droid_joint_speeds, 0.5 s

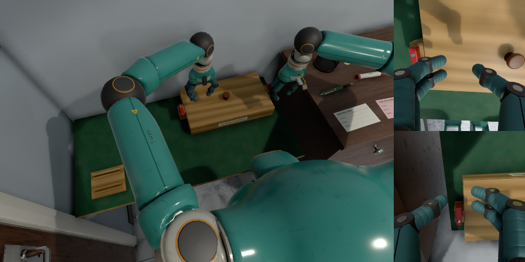R joints 73 60 -58 106 85 -93 -31, 448 -206 128, 0 1 -100, 0 100 1, 33, tips 0 -26 146, 12 25 147, -12 25 146. L joints 99 38 -90 75 -82 76 -33, 537 78 115, 2 1 -100, 1 -100 -1, 36, tips 0 27 146, 12 -26 146, -12 -26 147. Torso joints 479. Base. Camera 10 218 814, 47 -10 -87, -26 -97 -3

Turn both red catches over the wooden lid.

[0.07, -0.24, -0.06, -0.54, -0.08, 0.04, -0.31, 0.73, 0.000, 0.000, 0.000, 0.000, 0.000, 0.000, 0.000, 0.000, 0.000, -0.08, 0.39, -0.04, 0.24, -0.01, -0.07, -0.17, 0.71, 0.000, 0.000, 0.000, 0.000, 0.000, 0.000, 0.000, 0.000, 0.000, 0.002, 0.000, 0.000, 0.000]
